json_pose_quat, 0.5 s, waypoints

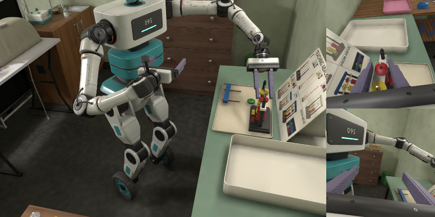R 346 -99 1110, -34 94 -7, 94 35 3, 128. L 703 105 960, 45 -61 -65, -81 -59 0, 44. Base. Camera 1070 -919 1645, -56 59 -58, 75 65 -6
{"right": {"position": [0.346, -0.099, 1.110], "rotation": [0.554, -0.409, -0.606, -0.399], "gripper": 0.128}, "left": {"position": [0.703, 0.105, 0.960], "rotation": [0.189, 0.811, -0.410, 0.372], "gripper": 0.044}, "base": [0.000, 0.000, 0.000]}

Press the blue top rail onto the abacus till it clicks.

{"right": {"position": [0.345, -0.099, 1.110]}, "left": {"position": [0.642, 0.142, 1.021], "rotation": [0.189, 0.809, -0.419, 0.367], "gripper": 0.039}}
